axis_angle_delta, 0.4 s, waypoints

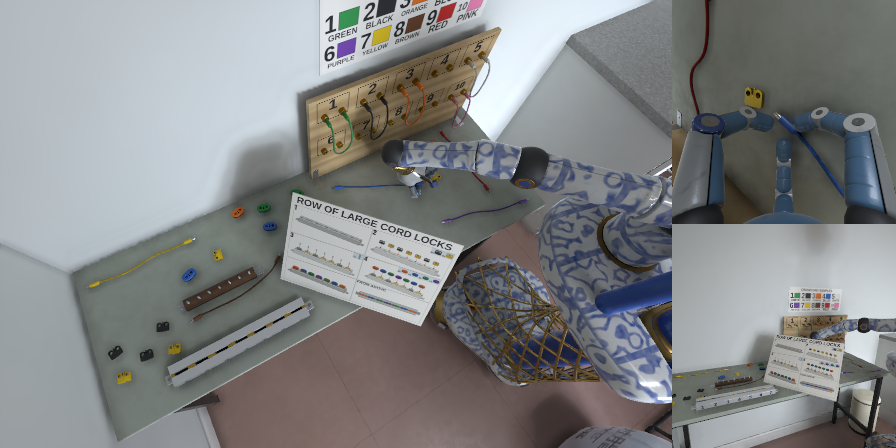R 461 364 15, 0 -55 -84, -1 84 -55, 25, tips 0 -21 133, 18 10 133, -18 10 133. Base. Camera -27 850 1016, 38 -16 -91, -29 -96 4

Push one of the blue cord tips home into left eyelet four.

position: 0.0 -0.3 -1.0; rotation: -0.94 -0.23 -0.24 0.2; gripper: 2.5; thumb: 0.0 0.0 0.0; index: 0.0 0.0 -0.1; middle: 0.0 0.0 -0.1
base: 0.0 0.0 0.0
